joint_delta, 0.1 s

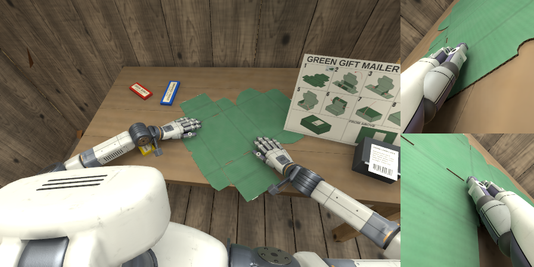R joints 34 81 -63 122 32 -18 42, 483 -272 755, 30 17 -94, 81 47 35, 29, tips 55 104 74, 27 143 97, 4 153 102, -17 144 98, -40 123 85. L joints 49 46 -63 105 60 -38 3, 567 89 758, 21 -22 -95, -61 73 -30, 29, tips 55 -104 74, 27 -143 97, 4 -153 102, -18 -145 98, -40 -123 85. Torso joints 564. Base. Camera 44 -145 1533, 58 17 -80, 15 -98 -10

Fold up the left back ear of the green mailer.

R537490463487587473417485t500501500i500497504m504476520r500498502l500500500 L502491491496489468517485t500500500i500503503m501517515r500500501l500500500 T499 B500500500
